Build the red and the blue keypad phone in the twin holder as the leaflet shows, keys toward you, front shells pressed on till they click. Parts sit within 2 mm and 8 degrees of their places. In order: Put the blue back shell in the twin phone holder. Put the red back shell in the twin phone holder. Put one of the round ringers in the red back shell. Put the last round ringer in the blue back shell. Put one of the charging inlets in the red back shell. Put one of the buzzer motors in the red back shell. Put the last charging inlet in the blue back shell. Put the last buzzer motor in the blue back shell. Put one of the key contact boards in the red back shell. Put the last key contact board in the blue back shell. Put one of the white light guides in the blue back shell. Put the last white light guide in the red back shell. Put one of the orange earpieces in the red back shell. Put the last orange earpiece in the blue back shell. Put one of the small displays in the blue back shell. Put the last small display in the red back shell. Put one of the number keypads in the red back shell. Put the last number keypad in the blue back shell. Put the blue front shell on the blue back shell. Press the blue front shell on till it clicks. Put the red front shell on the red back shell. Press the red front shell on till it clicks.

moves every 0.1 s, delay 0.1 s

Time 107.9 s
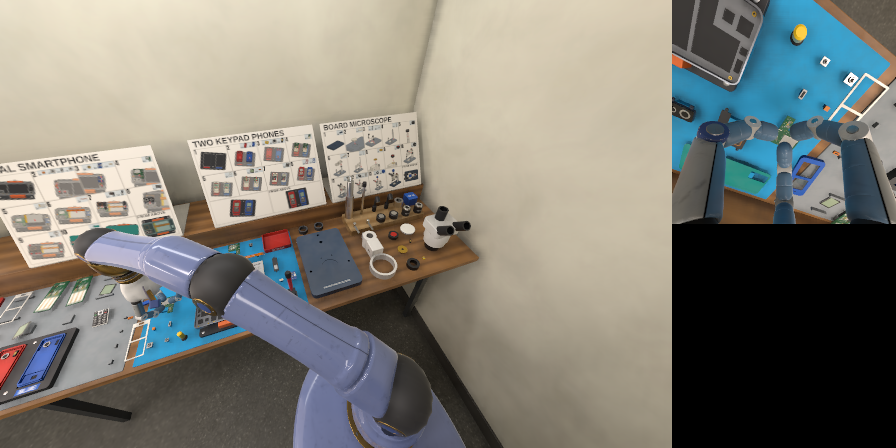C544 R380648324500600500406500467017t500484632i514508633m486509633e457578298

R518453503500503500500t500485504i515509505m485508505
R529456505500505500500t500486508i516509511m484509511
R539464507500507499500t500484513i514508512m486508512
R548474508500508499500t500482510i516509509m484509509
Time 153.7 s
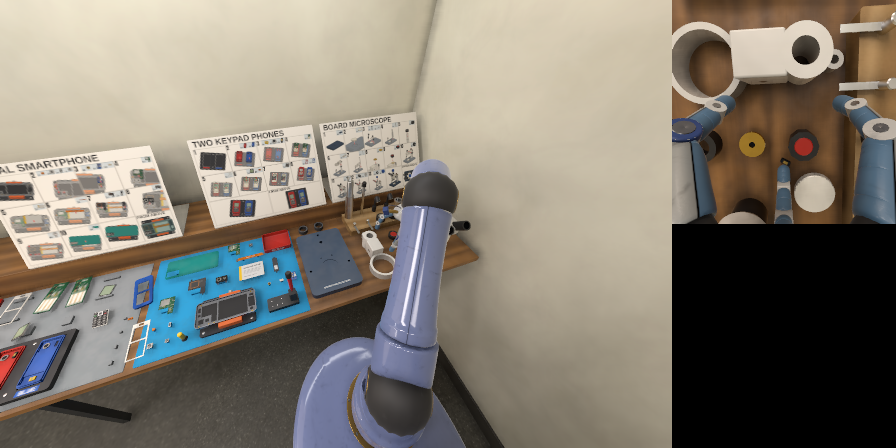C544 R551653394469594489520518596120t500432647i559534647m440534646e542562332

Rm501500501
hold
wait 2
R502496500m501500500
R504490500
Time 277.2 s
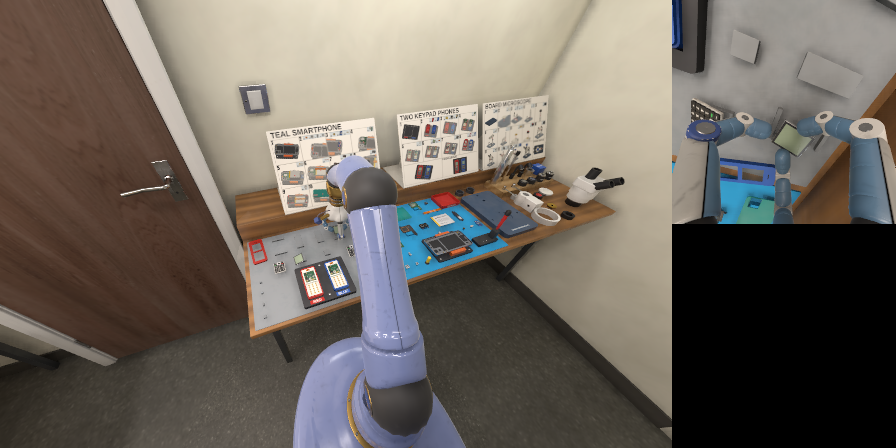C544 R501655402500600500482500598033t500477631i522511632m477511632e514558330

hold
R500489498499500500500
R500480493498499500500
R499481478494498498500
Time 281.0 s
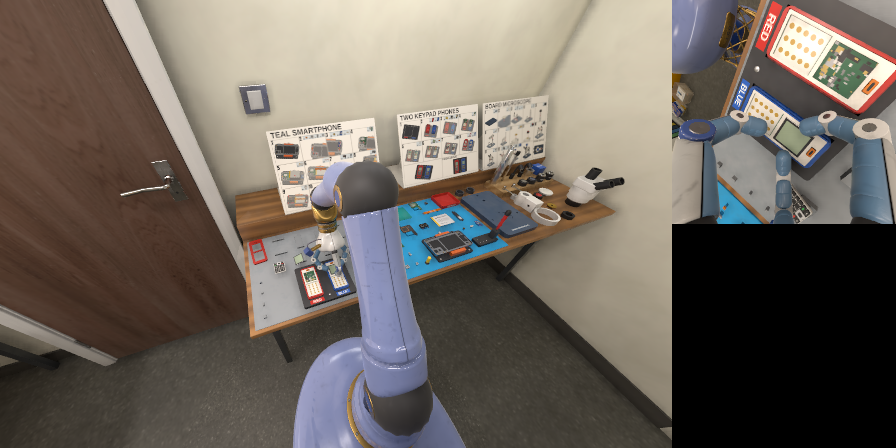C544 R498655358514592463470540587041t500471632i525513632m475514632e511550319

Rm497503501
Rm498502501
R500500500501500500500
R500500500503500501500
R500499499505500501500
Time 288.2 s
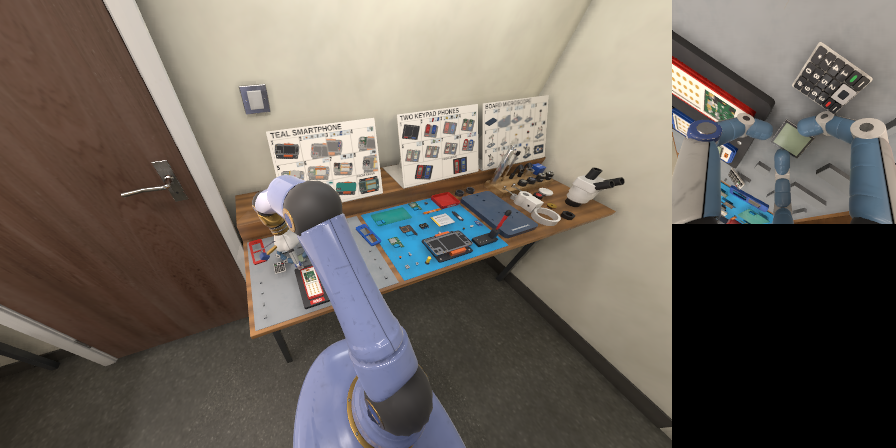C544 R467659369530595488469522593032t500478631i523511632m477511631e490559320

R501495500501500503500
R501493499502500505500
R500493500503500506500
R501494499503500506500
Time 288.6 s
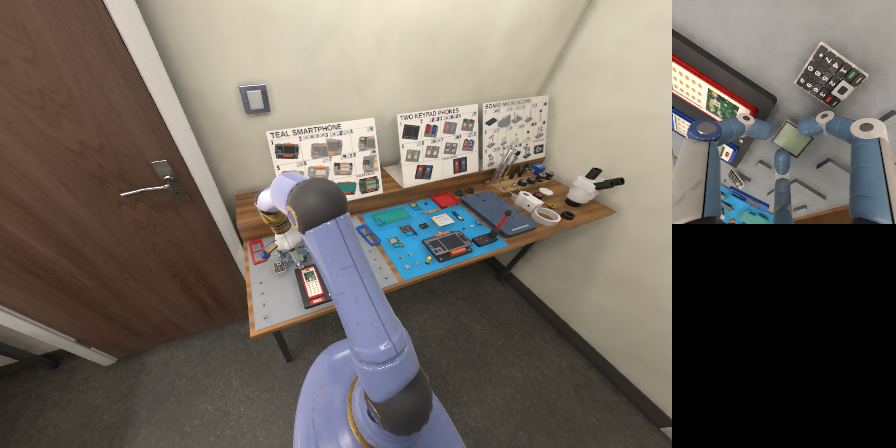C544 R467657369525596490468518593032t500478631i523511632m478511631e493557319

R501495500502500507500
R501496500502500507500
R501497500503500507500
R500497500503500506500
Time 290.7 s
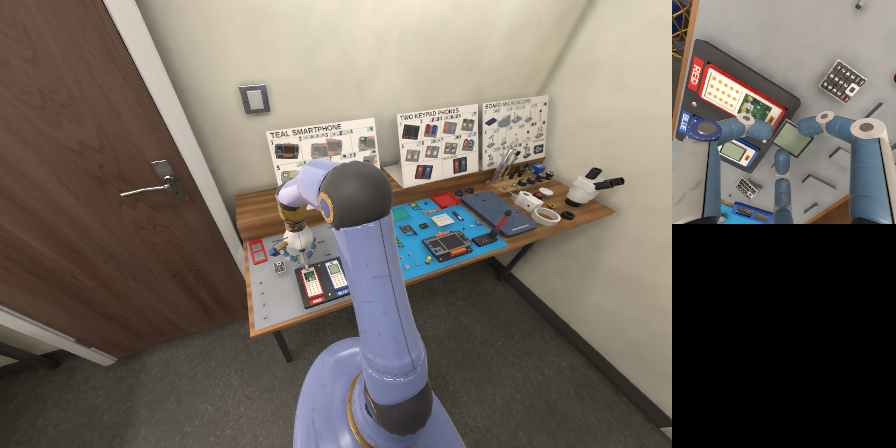C544 R472650361504599489465512593032t500478631i523511632m478511631e506545309

R513508479489499497500
R510510484492499498500
R507509489495499498500
R504505494
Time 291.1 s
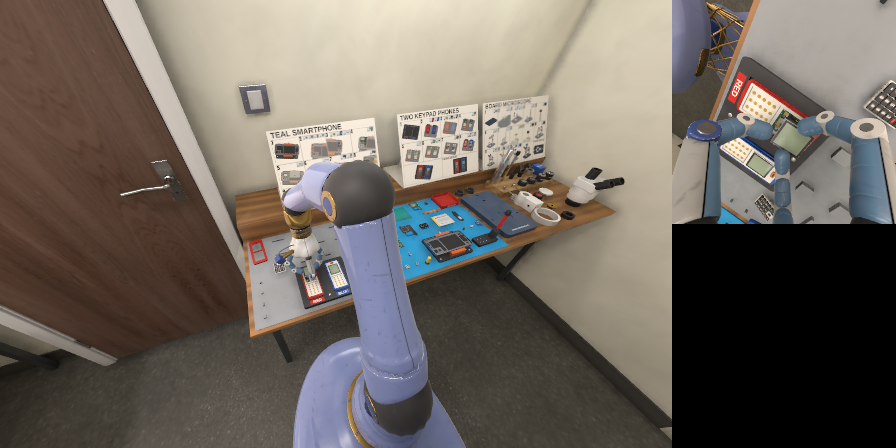C544 R478652352509596475464527590032t500478631i523511632m478511631e507545311

hold
R501500500499500500500
hold
hold
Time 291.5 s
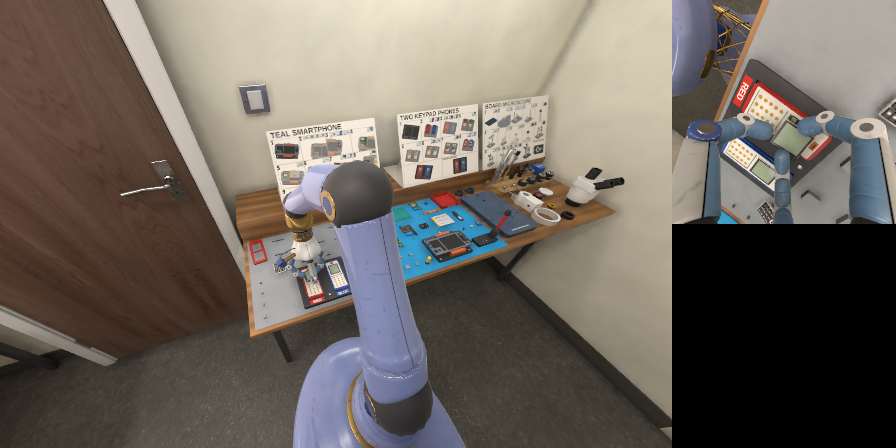C544 R479654350510596473464529589032t500478631i523511632m478511631e507546311

hold
R499504500
R499507499501500501500
R499506499
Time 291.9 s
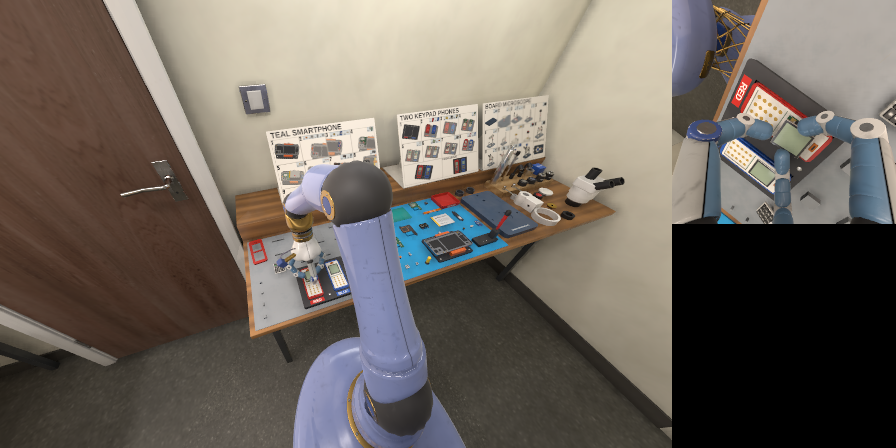C544 R479655350510596472464530589032t500478631i523511632m478511631e507546312

hold
R499500500499500500500
R498499500498500500500
R499499501496501500500
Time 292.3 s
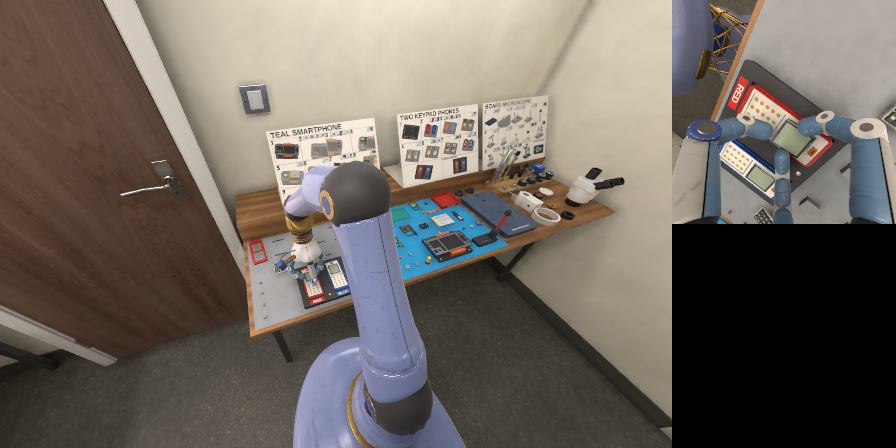C544 R479656350509596472464529589032t500478631i523511632m478511631e507546312

R500499501494501501500
R500499502495500501500
R500500502
R500500501
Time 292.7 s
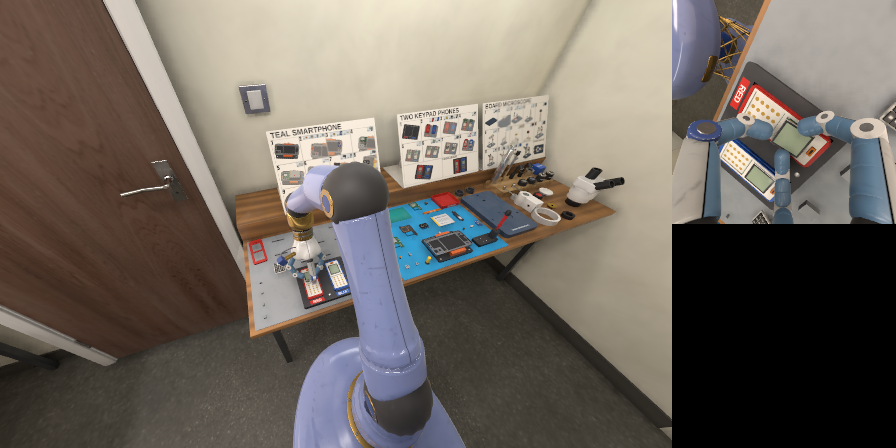C544 R478655350508594466464535587032t500478631i523511632m478511631e507548315

hold
hold
hold
hold
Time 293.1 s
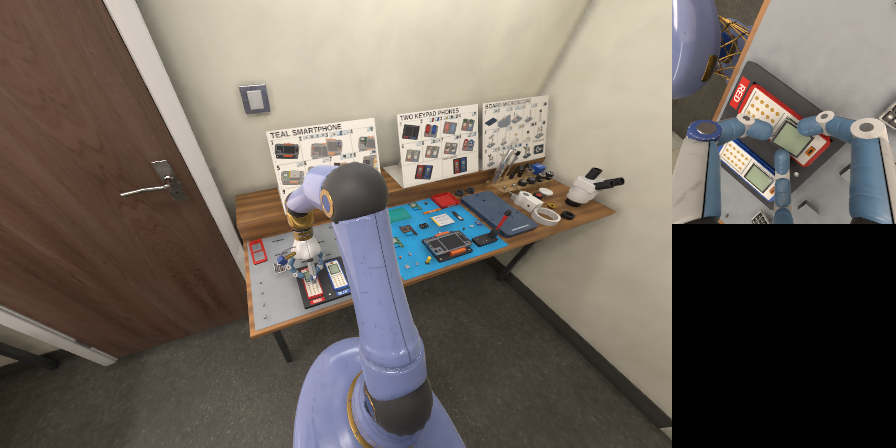C544 R478655350508594466464535587032t500478631i523511632m478510631e506548316

hold
hold
hold
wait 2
Rt500498501i497500499m503501500
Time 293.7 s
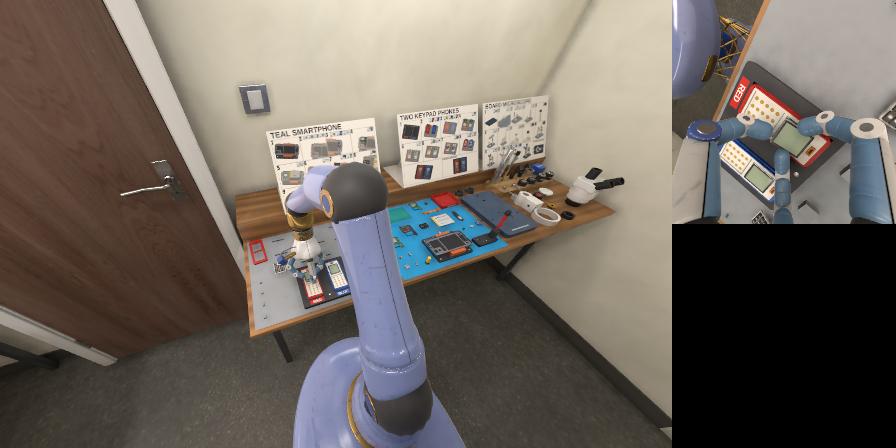C544 R478655350508594466464535587032t500478631i523511632m478510631e506548316

Rt500494502i500502500m499503501
Rt500492502i503504501m496504501
Ri504504501m496504501
hold
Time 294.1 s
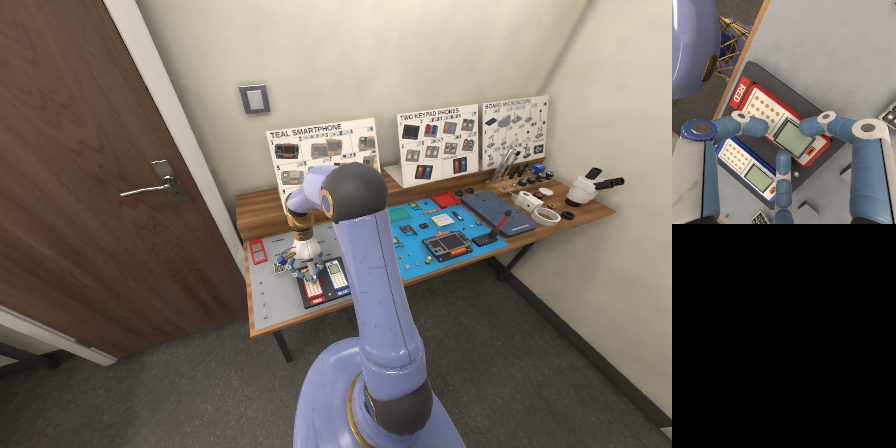C544 R478655350508594466464535587040t500472632i524514632m476513632e506548316

hold
Rm498502501
hold
R500499500501500500500
R500498500504500501500
R500497499506500502500m499502500
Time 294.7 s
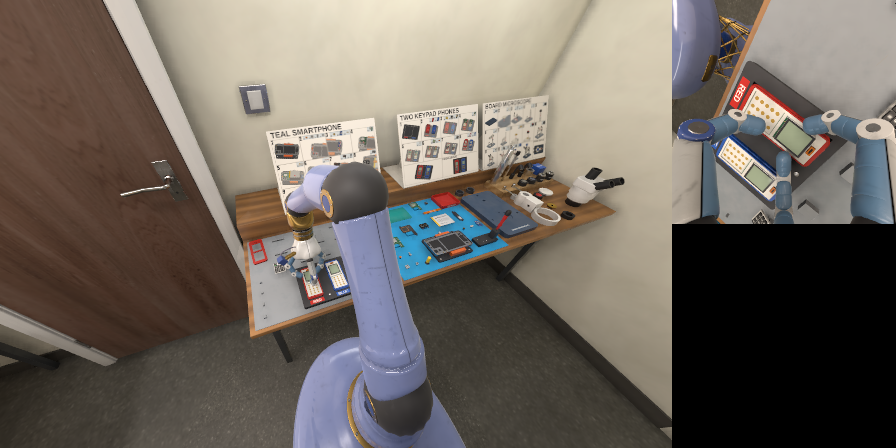C544 R478655350508594466464534587045t500470633i527515633m474515633e507548315

R500496499507500502500m500500499
R500496499507500501500
R500496499507500501500m501499500
R500496499508500502500
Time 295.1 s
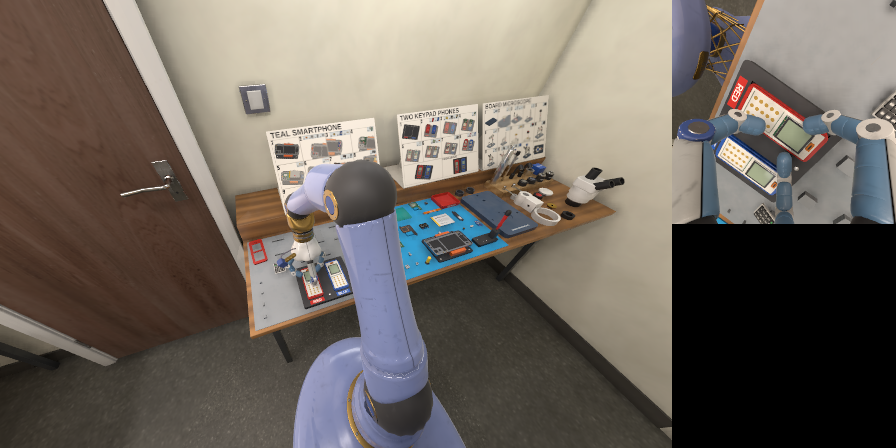C544 R478654351506597475463525590046t500470633i527515633m473516632e508545310

R500496499508500502500
R501496499507500502500
R501496500507500502500
R500496499507500502500
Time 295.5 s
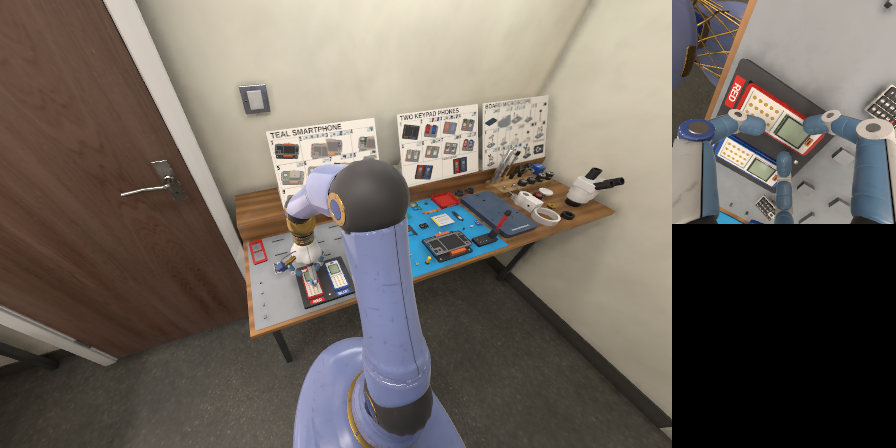C544 R478652350503599486463514592045t500470633i527515633m474515633e510541304

R500496499508500502500
R500496499507500502500
R500497499506500501500
hold
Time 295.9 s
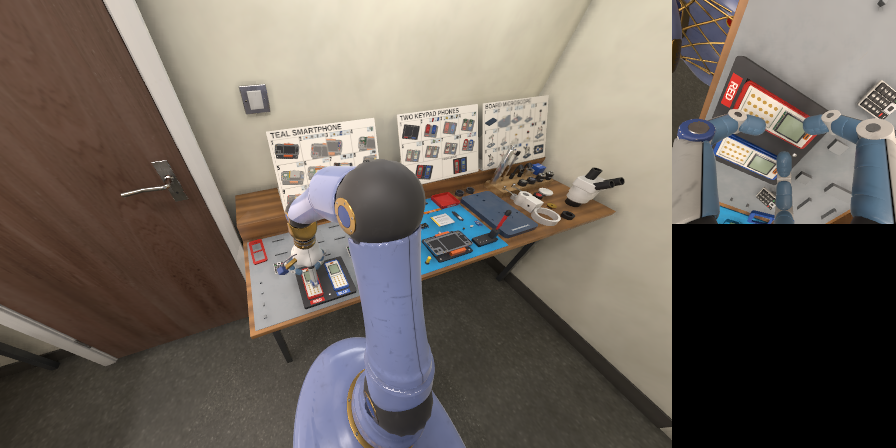C544 R478651351501600497463503593045t500470633i527515633m474515633e512538298

R500499500
hold
hold
R495500500498500502500
R490501500496500504500
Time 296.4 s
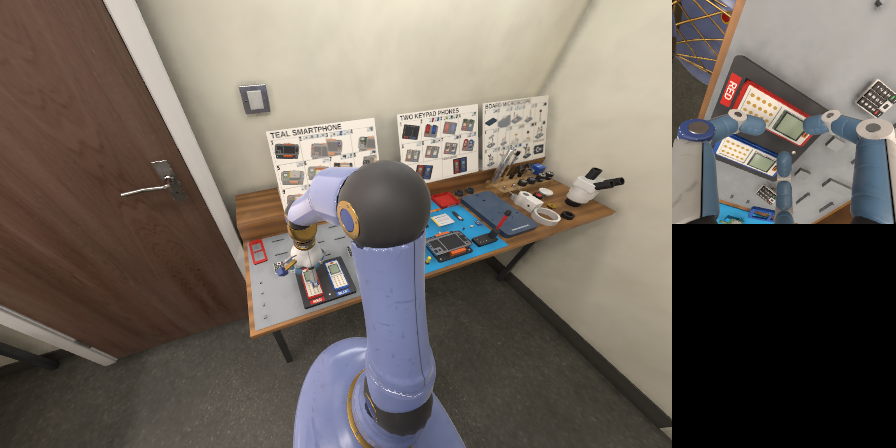C544 R478651350500600500463500593045t500470633i527515633m474515633e512538297

R486503500494500505500
R486505499494500505500
R490509500496500504500
R495512500498500503500
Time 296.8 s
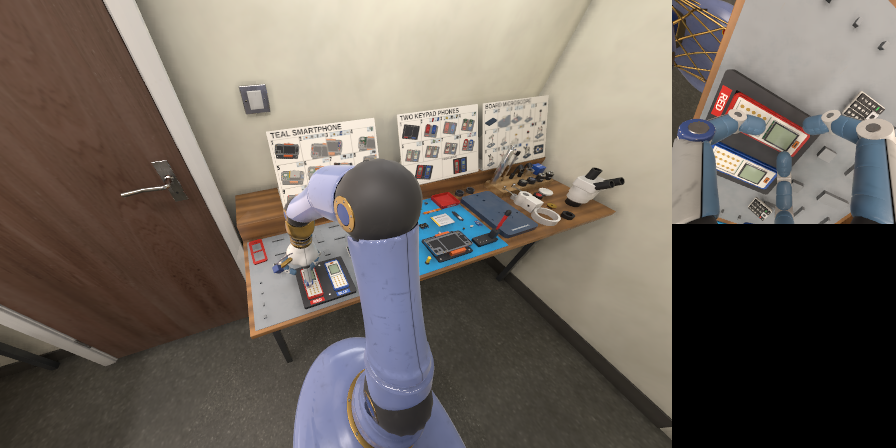C544 R473652350494600493463505593045t500470633i527515633m474515633e511539301

R498510500
hold
R501501499
R501501498
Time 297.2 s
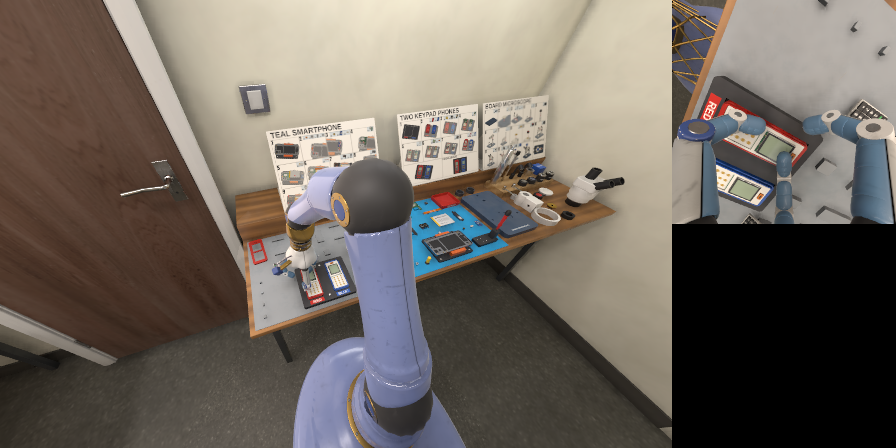C544 R472655350492599491463506593045t500470633i527515633m474515632e511541304

R501500498
R501500498
hold
hold
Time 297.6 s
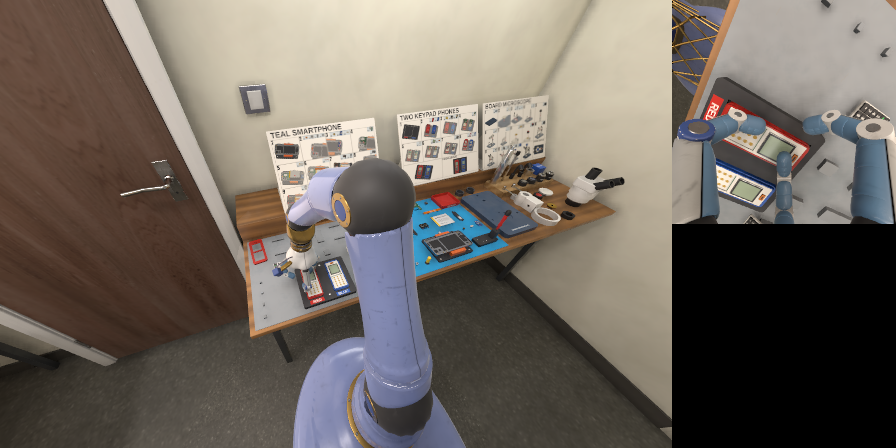C544 R472656349492599491463505593045t500470633i527515633m474515633e511541303

hold
R500499500
R500498500500500499500
R499496500502500498500
R499495499504500496500
R501491499506500495500
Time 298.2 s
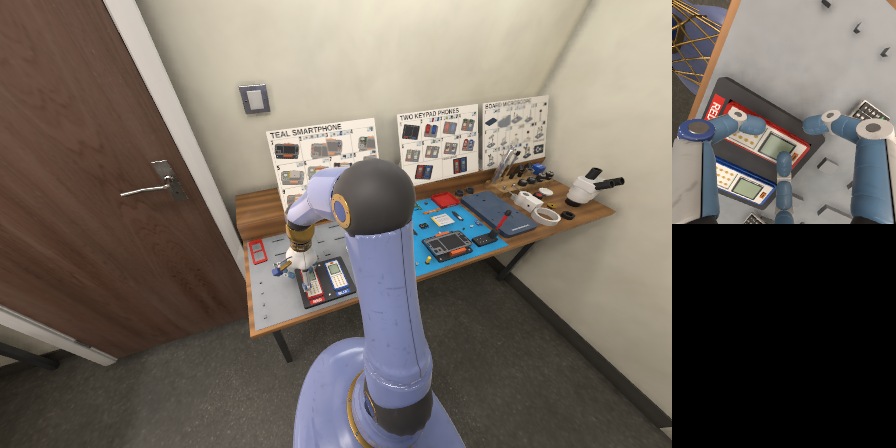C544 R472655349493599492463505593045t500470633i527515633m474515633e511540302

R503488500507500494500
R512490502
R520495504
R517499503
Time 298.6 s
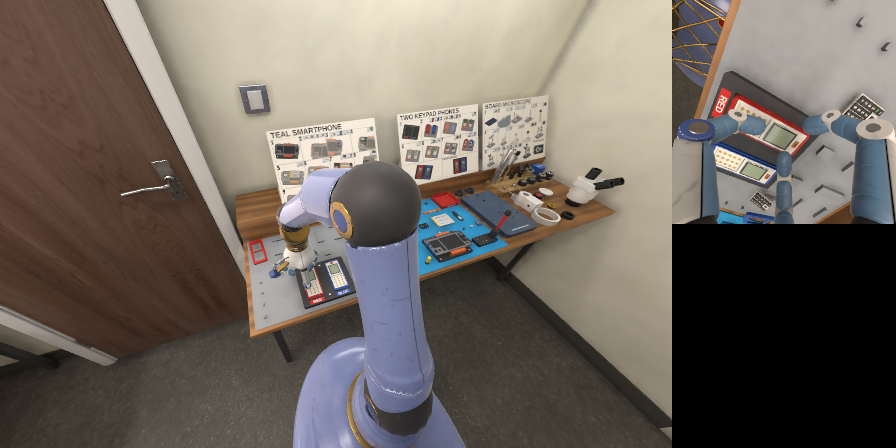C544 R474651350500600500463500593045t500470633i527515633m474515633e511538297

R506500501
hold
hold
R490499504t500498500i501501500m498501500
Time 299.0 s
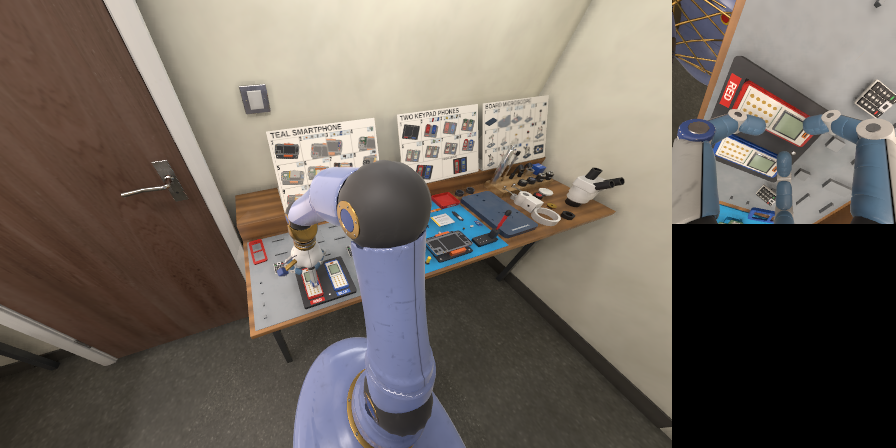C544 R478651350500600500463500593045t500470633i527515633m474515633e512538297

R479499508501501500500
R468500511
R461500514500501500500
R458500515500501500500
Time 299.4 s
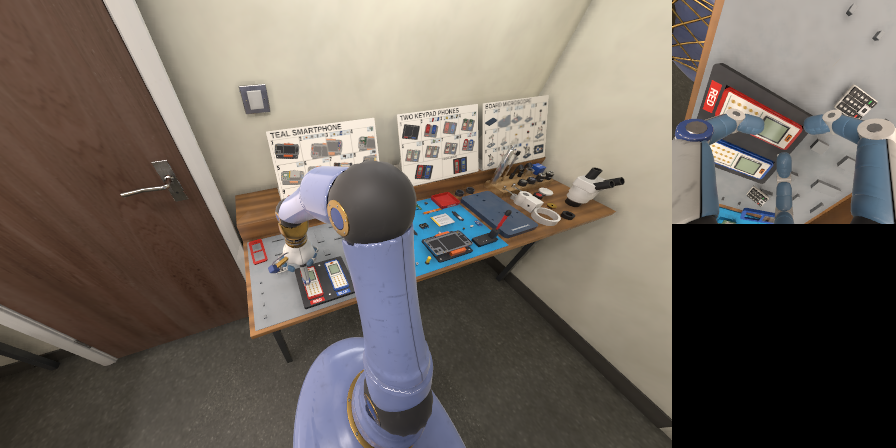C544 R470650353500600500464500593048t500468633i528516633m472516633e509540300

R460500514
R468499511
R479499508
R489500504501501501500
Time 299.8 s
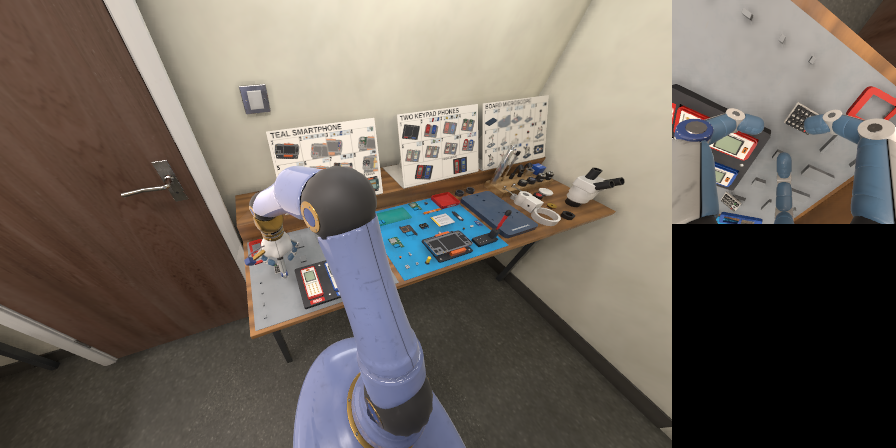C544 R454650359501600500465501594048t500468633i528516633m472516633e500545307

hold
hold
hold
R501510499
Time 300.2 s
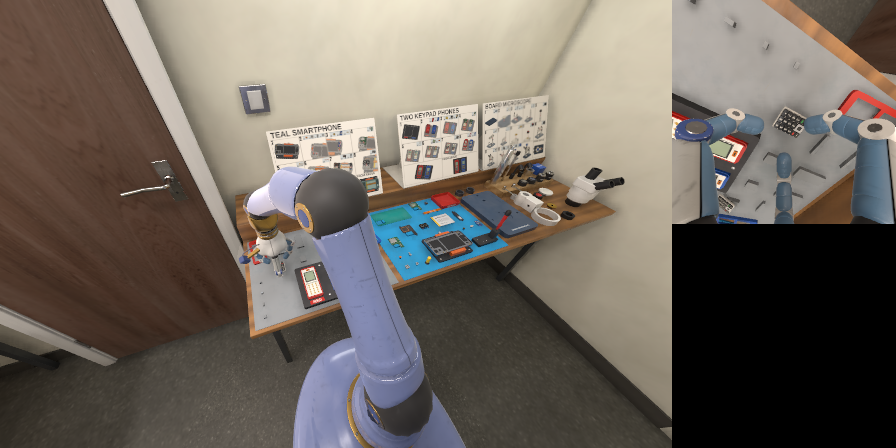C544 R451650360500600500466500594048t500468633i528516633m472516633e499546308

R502520499500501500500
R502522500
R501518500
R500511499
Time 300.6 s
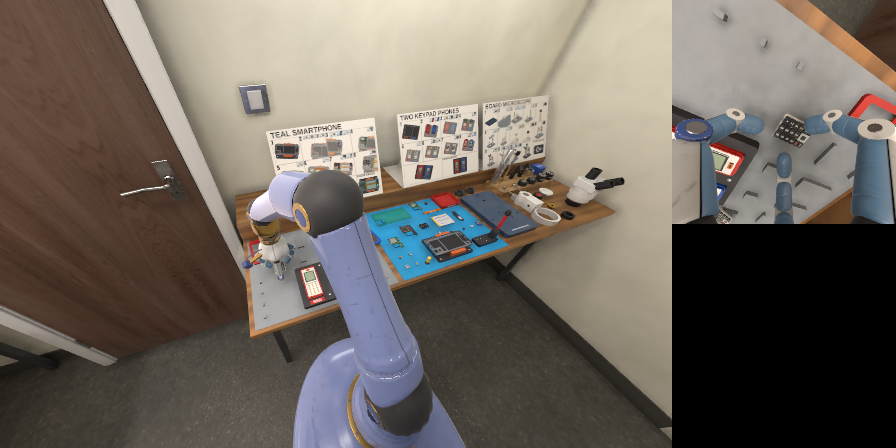C544 R452657360500600500467500594048t500468633i528516633m472516633e497548310

hold
hold
hold
Rt500502500i498499500m502498500
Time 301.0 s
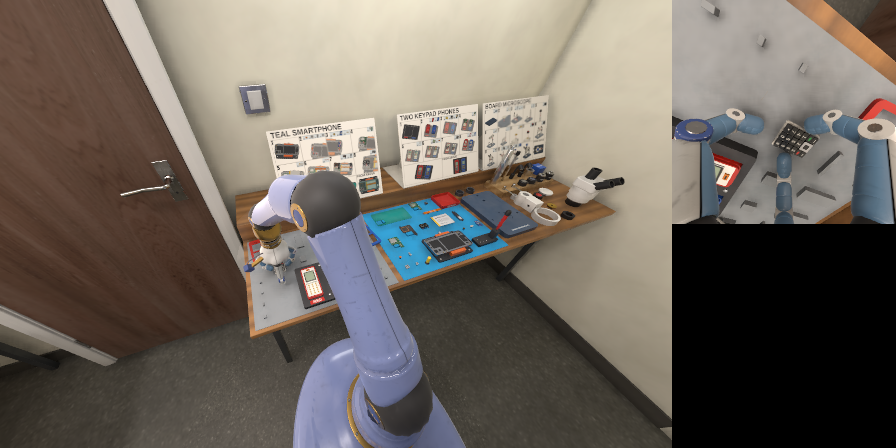C544 R452660359500600500467500594048t500468633i528516633m472516633e496549311

Rt500505500i496497500m504497500
hold
Ri495497500m505498500
Rt500504500m504498500
Rt500503499i497499498m503499498
